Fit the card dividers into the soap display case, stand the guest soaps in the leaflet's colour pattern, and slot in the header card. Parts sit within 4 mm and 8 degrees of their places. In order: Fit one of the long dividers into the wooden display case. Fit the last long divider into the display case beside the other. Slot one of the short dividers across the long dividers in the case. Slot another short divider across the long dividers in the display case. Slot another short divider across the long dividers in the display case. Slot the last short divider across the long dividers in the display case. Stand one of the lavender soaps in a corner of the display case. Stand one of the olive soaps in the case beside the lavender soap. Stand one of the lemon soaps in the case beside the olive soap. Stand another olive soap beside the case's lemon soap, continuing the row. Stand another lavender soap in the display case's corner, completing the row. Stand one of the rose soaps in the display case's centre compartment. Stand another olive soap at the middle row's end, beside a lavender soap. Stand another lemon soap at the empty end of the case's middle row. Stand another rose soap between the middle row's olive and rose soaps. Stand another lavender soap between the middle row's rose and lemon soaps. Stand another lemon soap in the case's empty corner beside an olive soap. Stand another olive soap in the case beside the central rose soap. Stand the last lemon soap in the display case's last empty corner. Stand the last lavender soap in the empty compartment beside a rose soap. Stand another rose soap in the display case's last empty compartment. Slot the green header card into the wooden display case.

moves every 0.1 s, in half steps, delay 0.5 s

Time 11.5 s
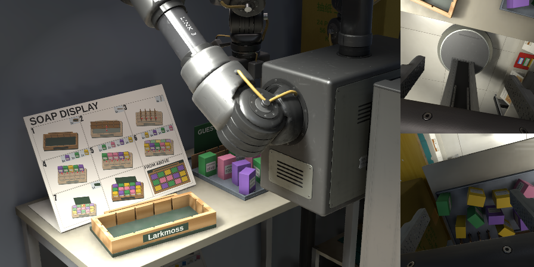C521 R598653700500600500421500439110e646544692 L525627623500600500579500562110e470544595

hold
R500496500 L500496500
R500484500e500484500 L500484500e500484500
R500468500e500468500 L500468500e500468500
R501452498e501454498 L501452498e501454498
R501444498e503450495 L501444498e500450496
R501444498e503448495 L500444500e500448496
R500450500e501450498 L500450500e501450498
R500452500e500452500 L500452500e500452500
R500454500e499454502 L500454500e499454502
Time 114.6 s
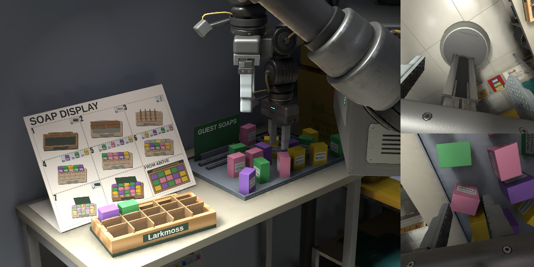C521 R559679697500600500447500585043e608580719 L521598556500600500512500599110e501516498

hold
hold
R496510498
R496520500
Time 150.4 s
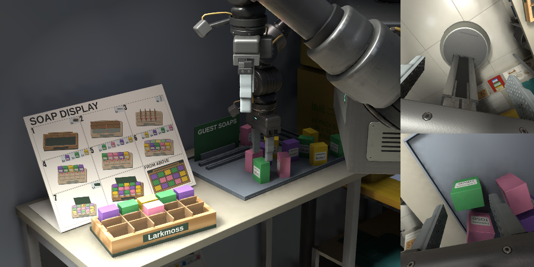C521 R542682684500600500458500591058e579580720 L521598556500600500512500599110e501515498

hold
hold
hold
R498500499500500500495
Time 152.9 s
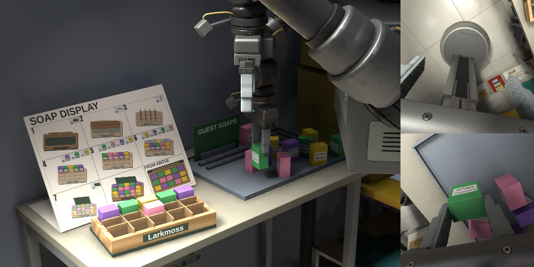C521 R539676682500600500460500592043e579578720 L521598556500600500512500599110e501515498

R392490409499556502500
R393490412499554502500
R392490409499554502500
R392492409500556500500
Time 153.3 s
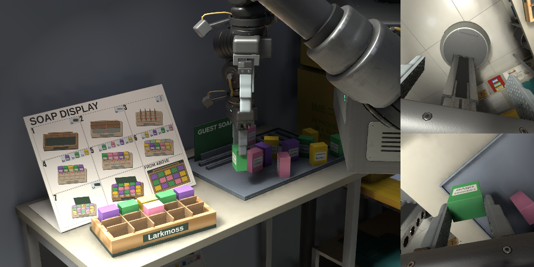C521 R522672669500600500483500599043e558577715 L521598556500600500512500599110e501515498

R392492409500554500500e406486400
R391490409499556502500e414478396
R391488411501554503500e423484391
R391488411501554503500e431496388
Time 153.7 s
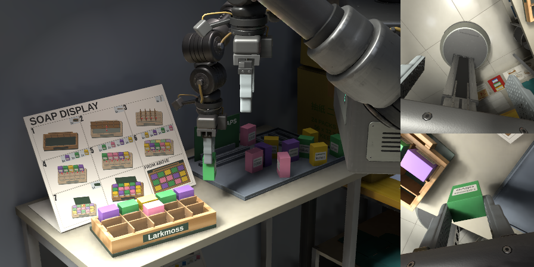C521 R502670652500600500520500598043e533577701 L521598556500600500512500599110e501515498

R391490411499554502500e437490375 Le499498502
R393494412499554502500e445494372
R394496415501550503500
R404500422502538501500
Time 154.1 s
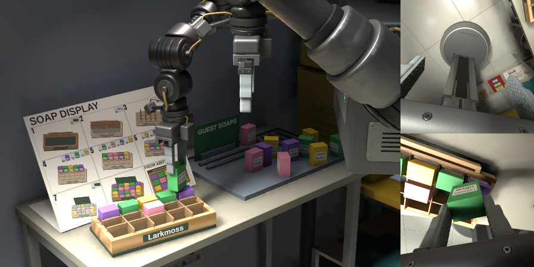C521 R481669634500600500554500584043e514575682 L521599556500600500512500599110e501515498

R428510442502524501500
R452512462
R475514482
R491508496499500502500
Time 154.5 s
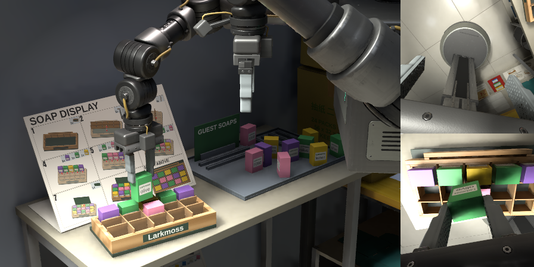C521 R460667617500600500580500560043e502573659 L521598556500600500512500599110e501515498

hold
hold
hold
R501512498
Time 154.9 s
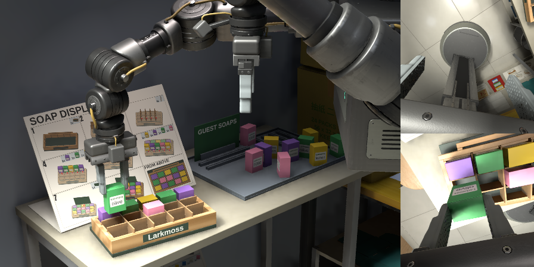C521 R447669606501600500588499547043e497577636 L521599556500600500512500599110e500515498

R504526497
R504546497
R502558501
R500560500
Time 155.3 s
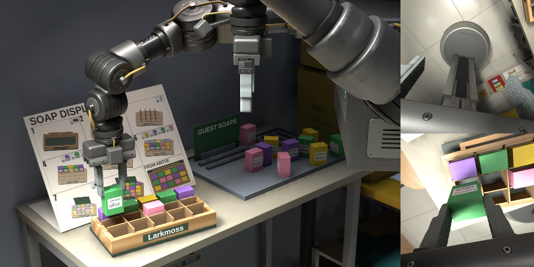C521 R447670606500600500588500547043e496578634 L521598556500600500512500599110e500515498

R500554500
R500542500
R500528500
R502516501
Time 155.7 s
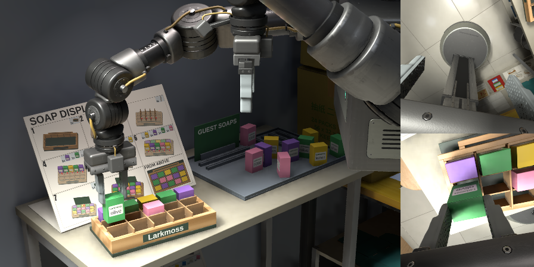C521 R447676605500600500588500547043e497581633 L521598556500600500512500599110e500515498

hold
hold
hold
hold
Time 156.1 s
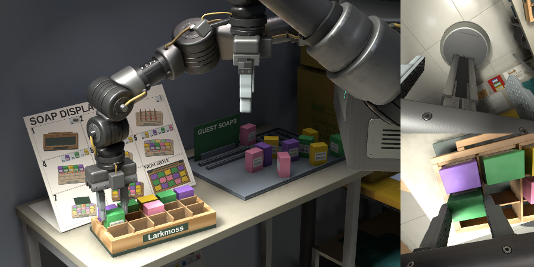C521 R447686605500600500588500547043e497590629 L521598556500600500512500599110e500515498

R500500500501500498515
hold
hold
hold
R500492500
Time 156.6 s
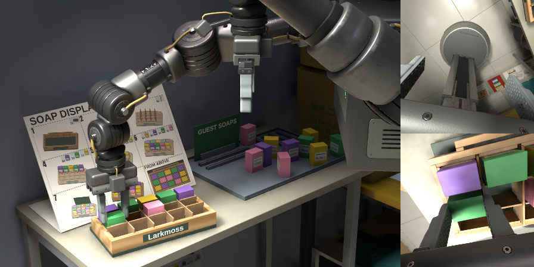C521 R447687605500600500588500547043e498591629 L521598556500600500512500599110e500515498

R500478500
R508462506
R522452515
R547454536500502500500
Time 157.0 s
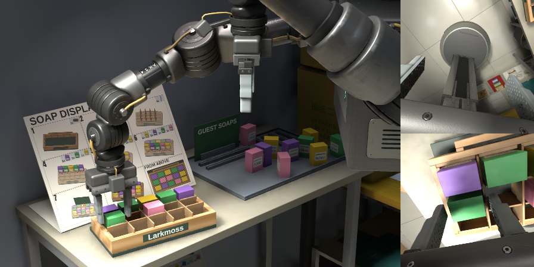C521 R447687605501600500588499547058e498591628 L521598556500600500512500599110e500515498

R577464558
R603478577498504499500e533474650
R618490587498506499500
R621498590498506499500
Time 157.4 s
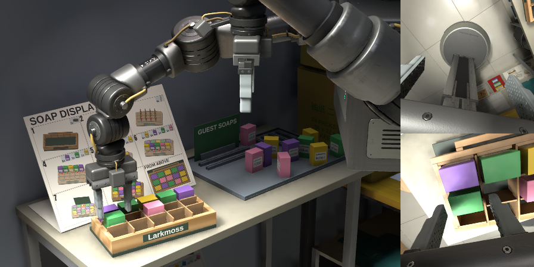C521 R448682606501600500588499547058e497588630 L521598556500600500512500599110e500515498

R624504589499506497500
R624504589499506497500
R624506589499506497500
R623504591501506498500e584498604
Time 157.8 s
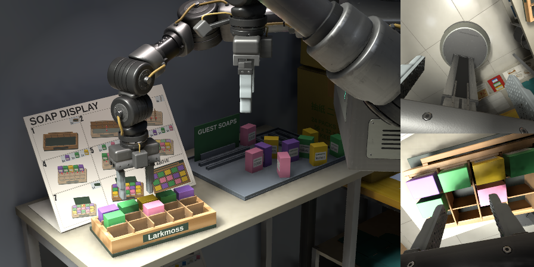C521 R462676617500600500589500546058e500581653 L521598556500600500512500599110e500515498

R623504591501506498500e591494598
R621504590501506498500
R622504588499508497500
R622504588
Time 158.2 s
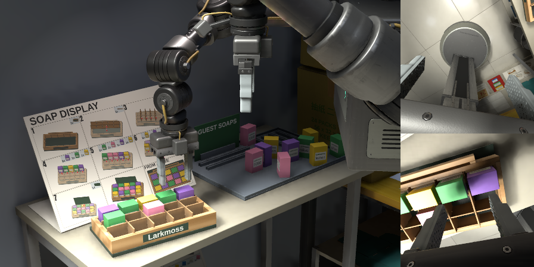C521 R488676636499600500591501542058e516581684 L521598556500600500512500599110e500515498

R620504588498506499500
R619504589500506500500
R619504589500506500500
R621502590501506498500
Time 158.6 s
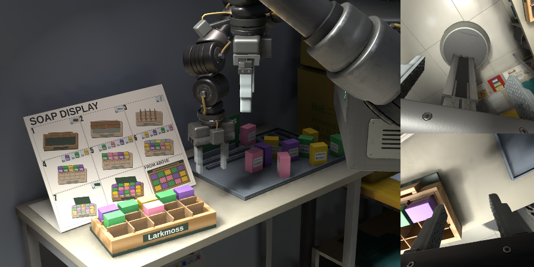C521 R511677654500600500593500538058e536581703 L521598556500600500512500599110e500515498

R618502587501506498500
R617502589500506500500
R617504589500506500500
R617504589502506501500e678480480
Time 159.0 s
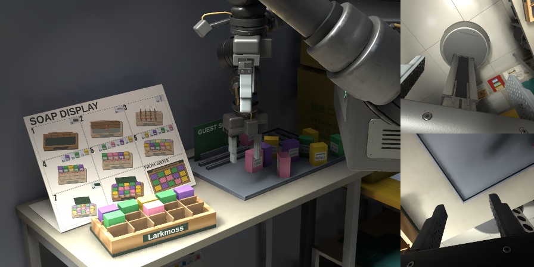C521 R534677671500600500594500534058e565581717 L521598556500600500512500599110e500515498

R619504589502506501500
R615508585500506500500
R607512579
R584516562
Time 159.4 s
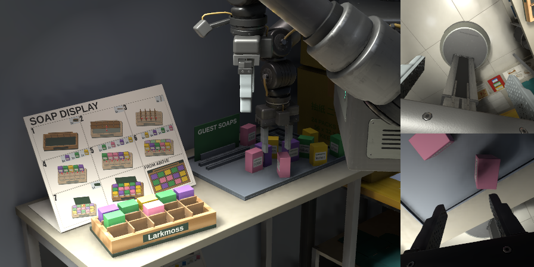C521 R557678688500600499595500531058e599577720 L521598556500600500512500599110e500515498

R556518542502502501500
R527516522
R509510509
hold
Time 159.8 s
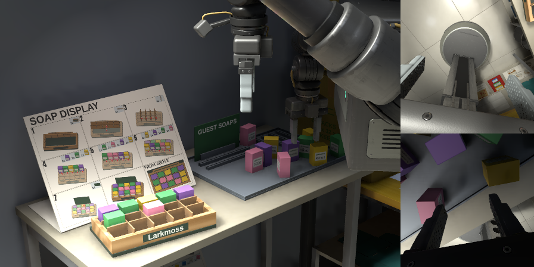C521 R579679705500600499596500527058e627574713 L521598556500600500512500599110e500515498

hold
hold
R497508501e496508505
R496520503501502498500e487512505
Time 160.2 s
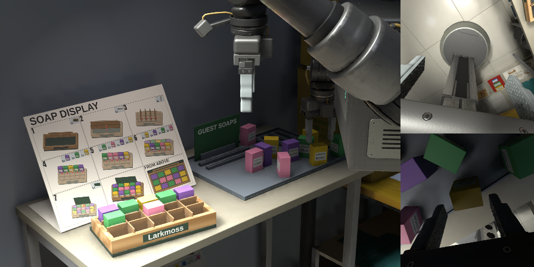C521 R586683711500600500597500526058e634573710 L521598556500600500512500599110e500515498

R496528503
R497530501
R498520499
hold
R503500499
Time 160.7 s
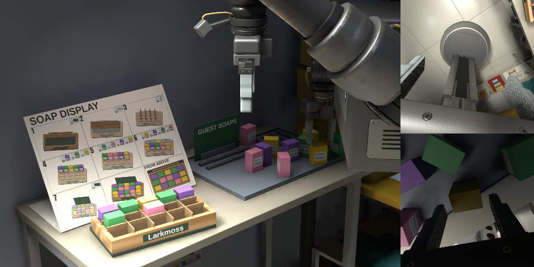C521 R586684711500600500597500526058e632574711 L521599556500600500512500599110e500515498

hold
hold
hold
R500500500500500500495
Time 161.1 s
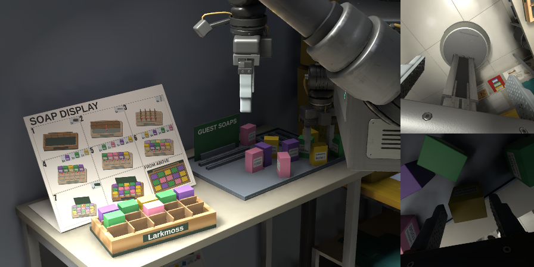C521 R585688711500600500597500525058e629575712 L521598556500600500512500599110e500515498

hold
hold
R501498498500500500495
hold
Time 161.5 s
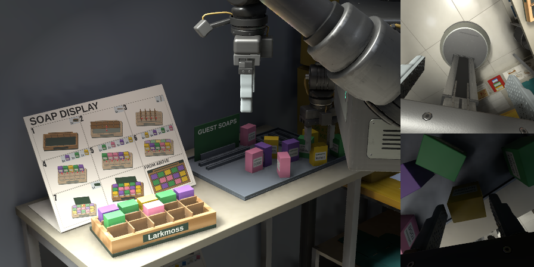C521 R586688711500600500597500525058e630575712 L521598556500600500512500599110e500515498

R500500500500500500495
hold
R500500500500500500495
hold
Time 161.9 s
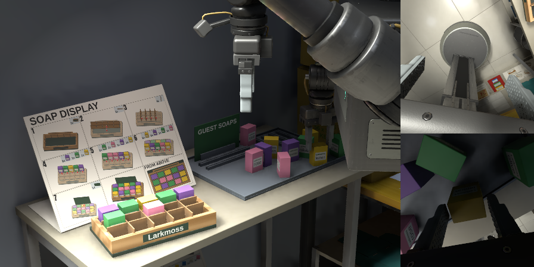C521 R586688711500600500597500525048e630575712 L521598556500600500512500599110e500515498

hold
R500498500
R500486500500500500505
R498468499
R498442499
R494428495e530482483
R479428479e515490492
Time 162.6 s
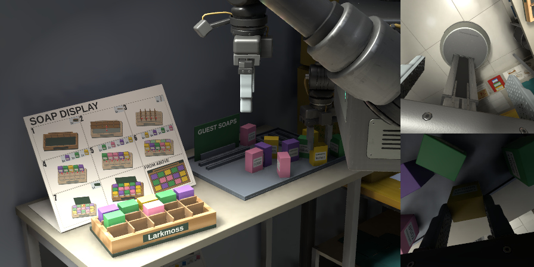C521 R586688711500600500597500525043e630575712 L521598556500600500512500599110e500515498

R454442461e483496508 Le499500502
R424456436498496499500
R402472416498492499500
R386484404498490499500
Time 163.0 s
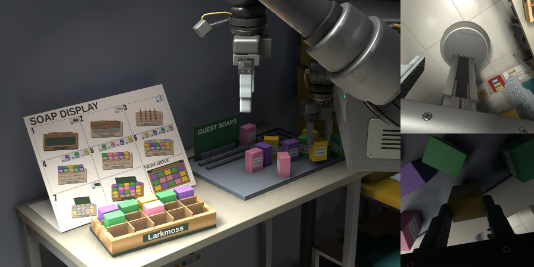C521 R585683711500600500597500525043e632573711 L521598556500600500512500599110e500515498

R383490401500492500500
R383494401500492500500
R388496401500490500500
R387496398498490499500
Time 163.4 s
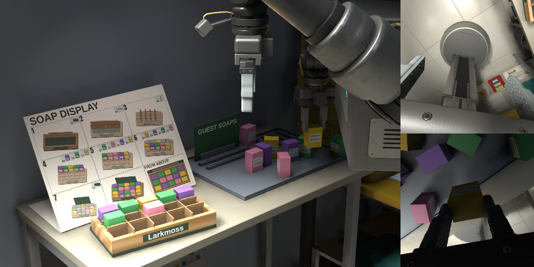C521 R576670702500600500596500527043e625572714 L521598556500600500512500599110e500515498

R383494396497490501500e302510471
R385494397498492499500e302486451
R383492401500490500500e310468435
R386494400500490500500e324464419
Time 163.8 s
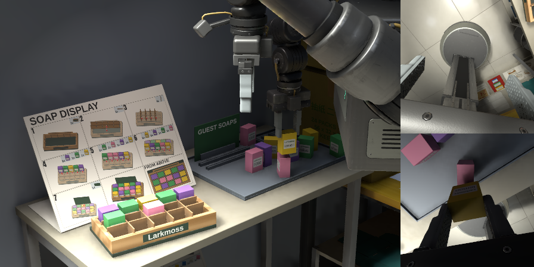C521 R556668686500600501595500532043e600576720 L521598556500600500512500599110e500515498

R387494402499490502500e347470408
R385494402499490502500
R387496402499492502500
R393500408499492502500
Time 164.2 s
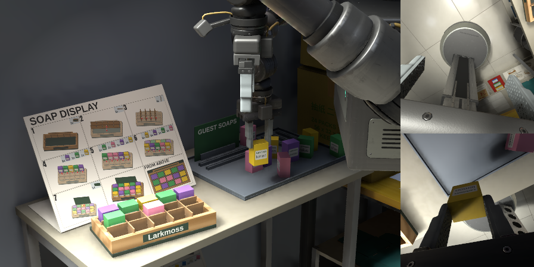C521 R532668664501600500592500538043e553577712 L521598556500600500512500599110e500515498

R404506417
R430512438499496502500
R460518463
R483514485
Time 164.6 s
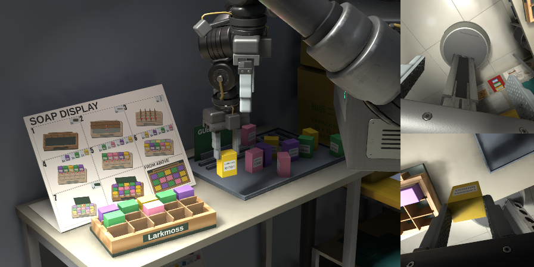C521 R512667648501600500590500544043e531573699 L521598556500600500512500599110e500515498

hold
hold
hold
hold
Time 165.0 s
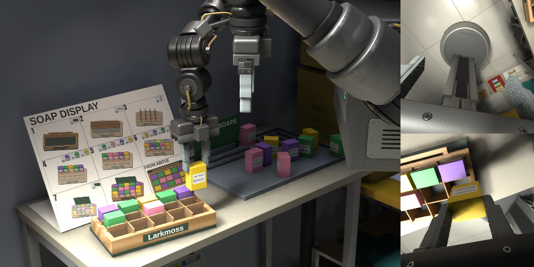C521 R494668631501600500588500547043e515574683 L521599556500600500512500599110e500515498

R499510502
R498524504
R500544504
R501558503
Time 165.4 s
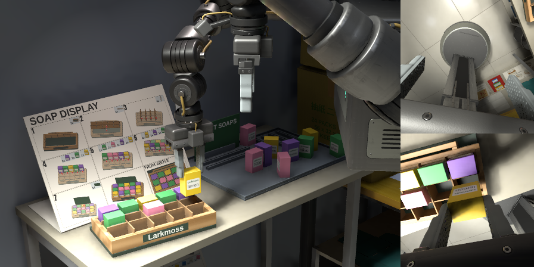C521 R492670630500600499588500547043e514575681 L521598556500600500512500599110e500515498

R502562501e496536489
R500554500
R501542498
R500530500
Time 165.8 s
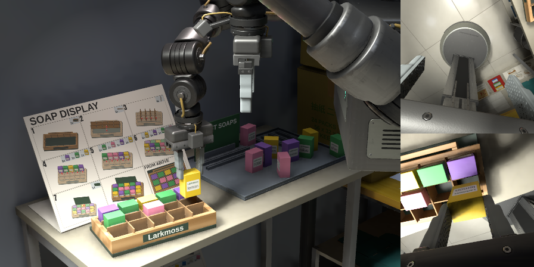C521 R491672630500600499588500547043e514577681 L521598556500600500512500599110e500515498

R502516501
hold
R500500500
hold
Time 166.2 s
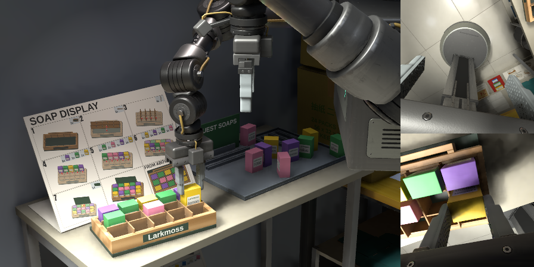C521 R492683630500600499588500547043e513583679 L521598556500600500512500599110e500514498

hold
R500500500501500498510
R500500500500500500508
hold
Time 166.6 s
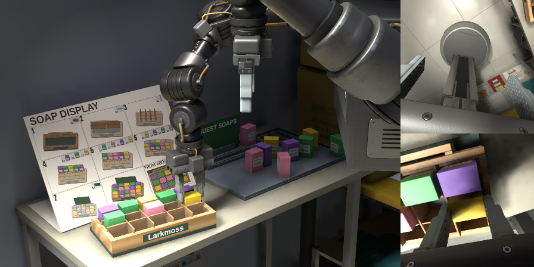C521 R492687630500600499588500547043e513586679 L521598556500600500512500599110e500515498

hold
R501492498
R501478498
R505462504
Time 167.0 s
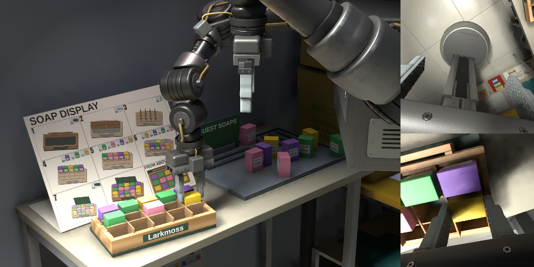C521 R492687630500600500588500547049e513586678 L521598556500600500512500599110e500515498

R515452516500502500500
R535454539501514498500
R559464568501534498500
R579480590500554500500
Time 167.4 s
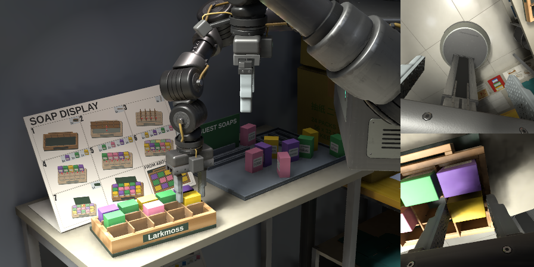C521 R492686630500600500588500547051e513586679 L521598556500600500512500599110e500515498

R590494604500568500500e599492600
R593502612500574500500
R587504616500574500500
R583506619500576500500
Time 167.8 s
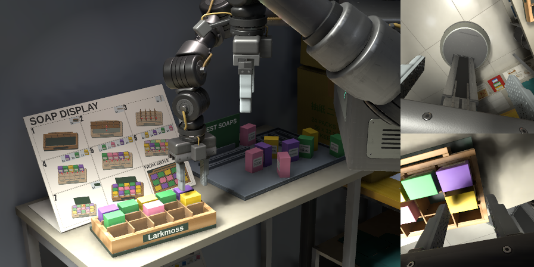C521 R494678633500600500589500545051e516581683 L521599556500600500512500599110e500515498

R576506624500576500500
R573508627499576497500
R568508632501576498500
R564510627500570500500
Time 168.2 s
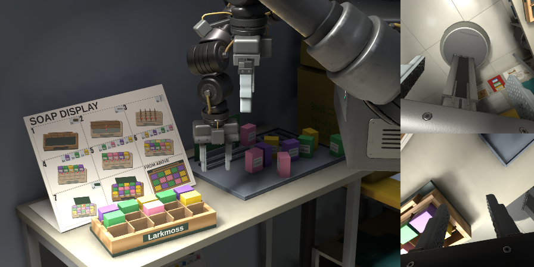C521 R510676652500600500600500505051e533579701 L521598556500600500512500599110e500515498

R557512618502560501500
R545518592500542500500
R527522559501522498500
R512518530
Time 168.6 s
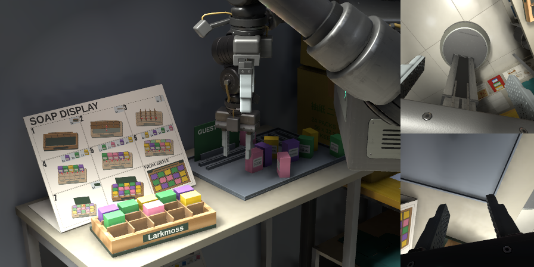C521 R527677679500600499587500451051e568579718 L521598556500600500512500599110e500515498

R504510511
R501502503502500501500
hold
hold
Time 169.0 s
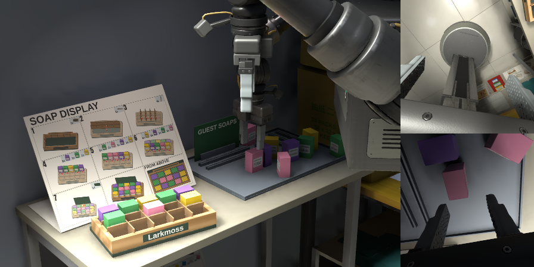C521 R536680698500600500565500424051e583579720 L521598556500600500512500599110e500515498

R498502499500500500495
R496508500500502500500
R496514500
R500518500
